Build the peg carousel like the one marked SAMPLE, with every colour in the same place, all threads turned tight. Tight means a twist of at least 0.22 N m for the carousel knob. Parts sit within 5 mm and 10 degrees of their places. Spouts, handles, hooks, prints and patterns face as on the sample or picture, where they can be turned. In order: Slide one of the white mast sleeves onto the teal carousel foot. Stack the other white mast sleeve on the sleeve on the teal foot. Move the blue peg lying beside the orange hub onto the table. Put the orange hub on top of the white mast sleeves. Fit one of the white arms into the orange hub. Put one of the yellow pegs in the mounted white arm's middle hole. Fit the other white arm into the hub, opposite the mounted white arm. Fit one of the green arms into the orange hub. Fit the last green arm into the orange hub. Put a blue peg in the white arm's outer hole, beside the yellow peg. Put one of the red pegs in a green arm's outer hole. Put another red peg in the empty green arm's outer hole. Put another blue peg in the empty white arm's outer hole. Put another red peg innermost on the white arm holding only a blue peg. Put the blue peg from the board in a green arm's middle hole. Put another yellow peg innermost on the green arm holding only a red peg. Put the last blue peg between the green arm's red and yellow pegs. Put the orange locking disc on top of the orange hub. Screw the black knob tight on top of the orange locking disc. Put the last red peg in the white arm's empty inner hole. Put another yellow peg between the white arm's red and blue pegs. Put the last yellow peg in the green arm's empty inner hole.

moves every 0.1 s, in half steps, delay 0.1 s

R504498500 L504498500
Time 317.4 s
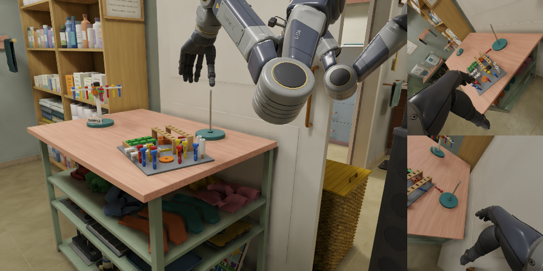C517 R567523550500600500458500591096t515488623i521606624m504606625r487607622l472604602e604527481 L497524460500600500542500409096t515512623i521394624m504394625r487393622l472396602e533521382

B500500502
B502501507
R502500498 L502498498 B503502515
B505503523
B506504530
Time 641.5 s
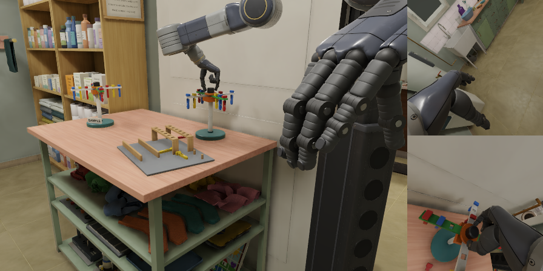C517 R506547597501600501594498534024t514520624i515574625m507544572r490541564l478540557e473496508 L531523317500600500596500527096t515512623i521394624m504394625r487393622l472396602e614521340

Rm499500501r500500502
hold
Rm500500501
Rt500505500i500495500l501499501
R504500500500502500500
R506500500500506500500t500505500i500495500
R504500500500510500500t500504500i501500500
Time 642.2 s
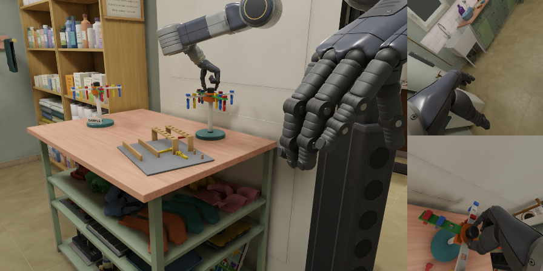C517 R506547597501600501594498533018t515524624i515570625m506544574r490540566l479539559e473496509 L531523317500600500596500527096t515512623i521394624m504394625r487393622l472396602e614521340

R502498500500514500500t501504499i501496499
R504498500500520502500t502512497i502487497m500500498r500500498l500500498
R504500500500526502500t502519494i502479494m500500497r500500497
R504498500500532500500t503522493i502478493m500500497l501500497
R502498500500536500500t505522493m500500497r500500497l501501497
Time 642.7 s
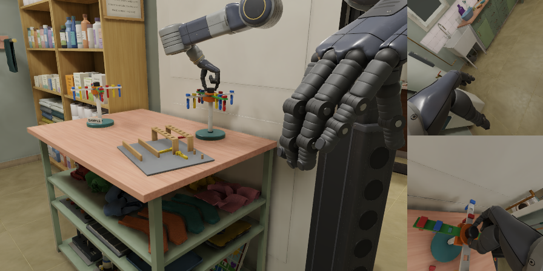C517 R506547597501600501598499518016t513526624i516568625m507544572r490540564l478539558e475495512 L531524317500600500596500527096t515512623i521394624m504394625r487393622l472396602e614521340

R502498500500536500500m500500497r500500497e517484537
R504498500500532500500m500500497r500500497l500501498
R504498500500520502500t508522494m500500497r500500497l500500498
R504498500500512502500
R502498498500510500500t510522494m500500497r500501497l500501498
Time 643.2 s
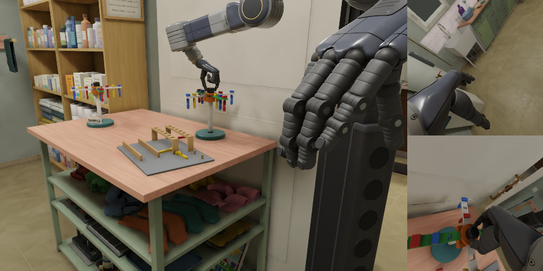C517 R506547597501600501599499489014t510526624i515566625m507544567r490540560l479540554e479492521 L531523317500600500596500527096t515512623i521394624m504394625r487393622l472396602e614521340

R502498498500510500500
R502498498500510502500t511522493m500500497r500501498l500501498
R502498498500510502500
R502498500500508500500
R502498500500506500500t512522493m500501499r500501499
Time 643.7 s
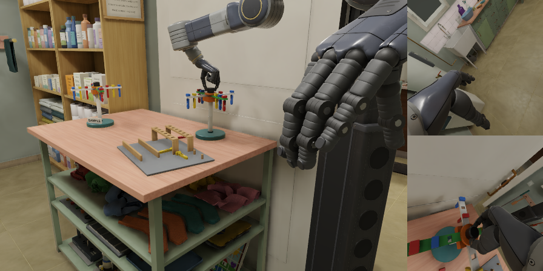C517 R506547597501600501598499480013t510527623i515566625m507544563r490541557l478541551e481492523 L531523317500600500596500527096t515512623i521394624m504394625r487393622l472396602e614521340

R502498498500506500500
R502498498500506500500
R502498500500506500500t513522493r499501499
hold
hold
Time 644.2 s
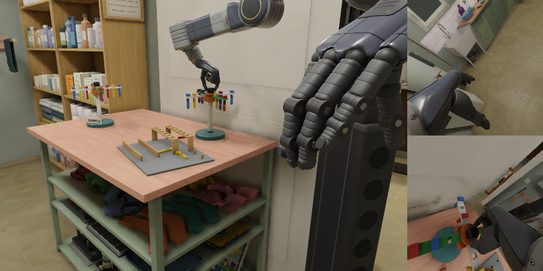C517 R506547597502600501597498476014t510527623i516566625m507545563r490542556l478541551e482492524 L531523317500600500596500527096t515512623i521394624m504394625r487393622l472396602e614521340

Rt511518495i501485495
Rt504507499i500494499
Rt500499500i500501500
Rt500498500i501502500
Rt500497500i500503500
Rt500496500i500503500
Ri500503500
Rt503497500m500499505r500499504l501499504
Rt504498500i500501500m500499506l500499503
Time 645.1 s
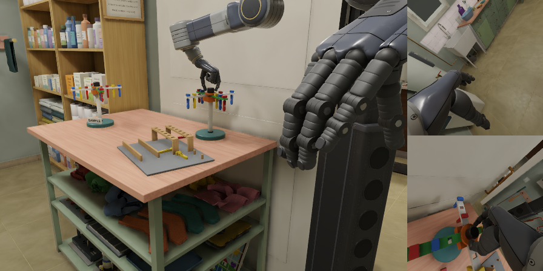C517 R506547597502600501597499476022t511521624i516572625m507545564r489542557l478541552e482492525 L531523317500600500596500527096t515512623i521394624m504394625r487393622l472396602e614521340

Ri500501500m500500506r501498506l501498506
Rm500500506r500500504l500500503
Rt501500500m500500505r500500504l500500503
Rt501500501r500500502l500500502
Ri499501500m499500502r500499503l501499503
